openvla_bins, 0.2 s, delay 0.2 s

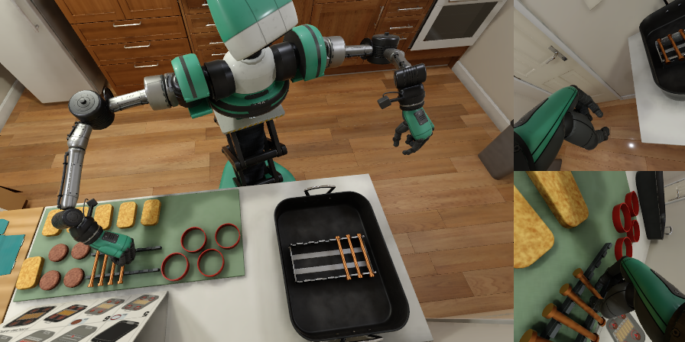R -428 287 787, -11 86 51, 98 1 20, 6, tips 15 32 124, 16 62 126, 6 43 74, -10 40 66, -22 39 60. L 460 -75 780, 3 51 86, -53 -72 45, 10, tips 15 -29 124, 15 -64 125, 7 -44 74, -10 -40 66, -21 -39 59. Base. Camera 846, -2 -51 -86

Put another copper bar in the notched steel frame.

128 128 128 128 128 128 0 128 128 128 128 126 128 128 128 128 128 128 128 128 128 128 128 128 128 128 128 128 28 128 128 128 128 128 128 128 128 128 128 128 128 128 128 128 128 128 128
